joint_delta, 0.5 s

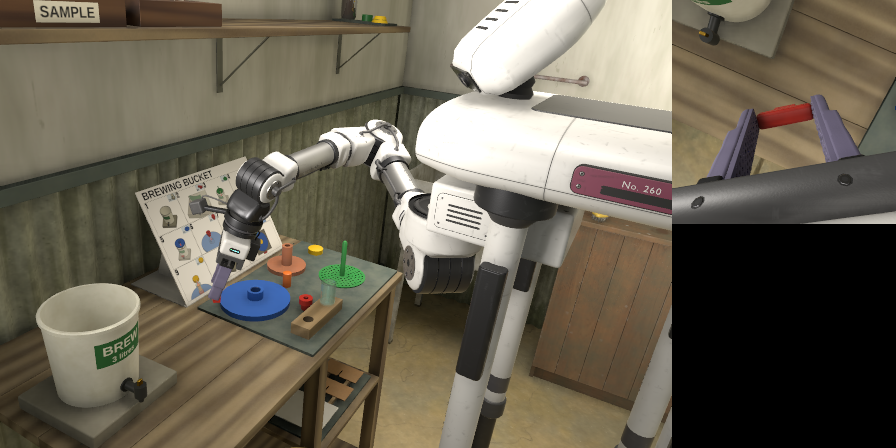R joints 49 108 -77 134 -83 74 52, 600 173 211, 26 21 -94, 61 -79 0, 47. Torso joints 630. Base. Camera -4 817 722, 45 -80 -39, -85 -51 8

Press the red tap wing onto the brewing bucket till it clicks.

R229501396389405569849490 B500500500
